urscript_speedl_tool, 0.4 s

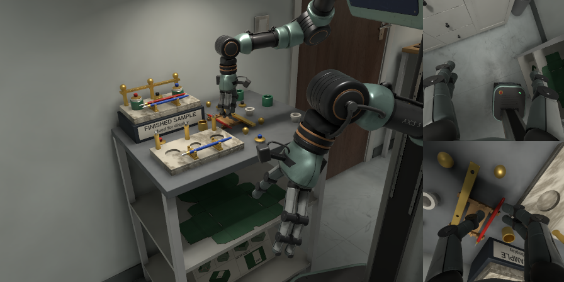R 39 463 1110, 0 100 0, -46 0 -89, 30, tips 0 -24 145, 12 23 146, -12 23 147. L 80 392 450, -41 91 -7, -16 0 99, 126, tips 0 75 145, 12 -74 147, -12 -74 147. Base. Camera 534, -3 46 89, 100 6 0

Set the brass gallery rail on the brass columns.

speedl(in_tool([-0.060, -0.174, 0.039, 0.00, -0.01, 1.01]), a=5) # right
rq_move(195) # right
set_thumb([0.000, 0.000, 0.000]) # right
set_index([0.000, 0.000, 0.000]) # right
set_middle([0.000, 0.000, 0.000]) # right
speedl(in_tool([0.001, 0.001, 0.001, 0.00, 0.00, 0.00]), a=5) # left
rq_move(0) # left
set_thumb([0.000, 0.000, 0.000]) # left
set_index([0.000, 0.000, 0.000]) # left
set_middle([0.000, 0.000, 0.000]) # left
set_base([0.000, 0.000, 0.000])
